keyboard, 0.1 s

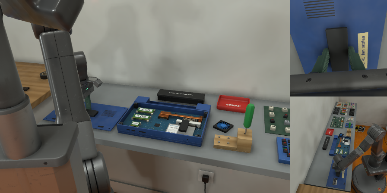R -287 597 1012, 0 100 0, -33 0 -94, 39. Base. Camera 1438, -3 47 88, 100 5 0

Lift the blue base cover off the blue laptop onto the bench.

> z18
